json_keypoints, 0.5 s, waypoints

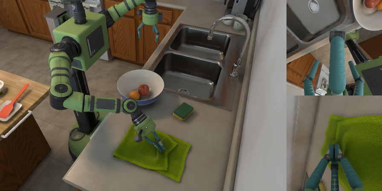R 678 -389 41, 77 -23 -60, -52 -76 -39, 5. L 402 134 238, 0 0 -100, 0 -100 0, 102. Camera 819 -899 873, -29 65 -70, 92 40 -1
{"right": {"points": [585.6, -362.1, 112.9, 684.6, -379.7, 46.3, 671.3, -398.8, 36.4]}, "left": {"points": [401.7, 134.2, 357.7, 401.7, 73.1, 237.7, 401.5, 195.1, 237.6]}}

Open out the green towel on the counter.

{"right": {"points": [428.8, -372.2, 154.4, 495.0, -384.3, 54.3, 479.6, -401.2, 49.0]}, "left": {"points": [400.9, 134.2, 358.1, 401.0, 73.1, 238.1, 400.8, 195.1, 238.1]}}
